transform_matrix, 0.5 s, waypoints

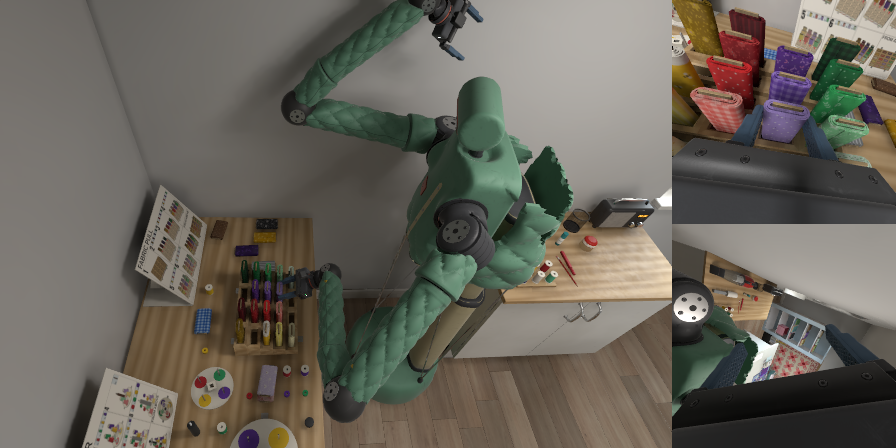R 113 -289 966, -82 -23 -52, -30 -60 74, 110. L 614 163 118, 85 13 -50, 15 -99 0, 55. Base. Camera 485 950 1462, -3 -65 -76, -99 -7 10
right matrix: 0.480 -0.302 -0.824 0.113 -0.766 -0.602 -0.226 -0.289 -0.428 0.739 -0.520 0.966; gripper: 0.110
left matrix: 0.497 0.151 0.855 0.614 0.074 -0.989 0.132 0.163 0.865 -0.003 -0.502 0.118; gripper: 0.055
base: 0.000 0.000 0.000

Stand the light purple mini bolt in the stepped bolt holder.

left matrix: 0.491 0.152 0.858 0.614 0.077 -0.988 0.131 0.163 0.868 0.001 -0.496 0.112; gripper: 0.074
